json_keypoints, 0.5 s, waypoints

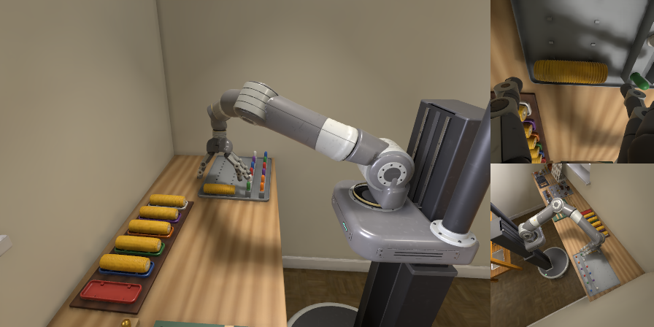R 568 -363 92, 1 14 -99, -100 7 0, 152, tips 0 -91 176, 30 125 157, 0 89 178, -30 125 157. Base. Camera 413 692 660, 4 -90 -43, -100 -4 1
{"arm": {"points": [567.5, -379.0, 211.1, 654.4, -368.5, 92.1, 482.5, -356.6, 92.4], "thumb": [0.0, -90.7, 176.2], "index": [30.3, 124.6, 156.8], "middle": [0.0, 88.7, 178.2], "ring": [-30.3, 124.8, 156.7]}, "base": [0.0, 0.0, 0.000]}

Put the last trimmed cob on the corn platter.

{"arm": {"points": [570.2, -376.1, 176.3, 657.2, -365.9, 57.3, 485.3, -353.7, 57.5], "thumb": [0.0, -91.2, 176.7], "index": [30.3, 124.7, 156.8], "middle": [0.0, 88.3, 178.6], "ring": [-30.3, 125.2, 156.7]}}
